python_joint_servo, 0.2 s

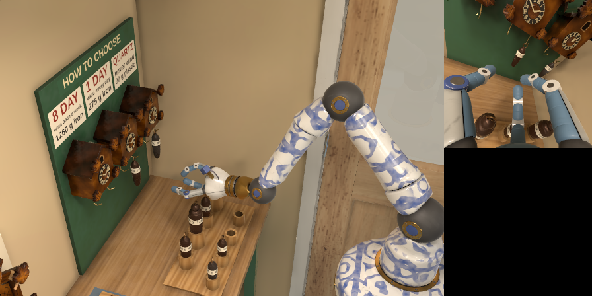R joints 26 41 25 118 9 -56 70, 698 -81 235, 96 -18 -22, -19 -98 0, 36, tips 0 -50 146, 12 7 147, -12 7 146. Torso joints 579. Base. Camera 257 977 1161, 24 -78 -58, -95 -30 0
arm.servo_j([0.452, 0.716, 0.432, 2.067, 0.154, -0.972, 1.222])
arm.gripper.move(0.036)
arm.move_thumb(0.000, -0.050, 0.146)
arm.move_index(0.012, 0.007, 0.147)
arm.move_middle(-0.012, 0.007, 0.146)
torso.move(0.579)
base.move(0.000, 0.000, 0.000)

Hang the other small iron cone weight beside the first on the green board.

arm.servo_j([0.475, 0.641, 0.453, 2.261, 0.118, -1.079, 1.263])
arm.move_index(0.012, 0.007, 0.146)
arm.move_middle(-0.012, 0.006, 0.146)
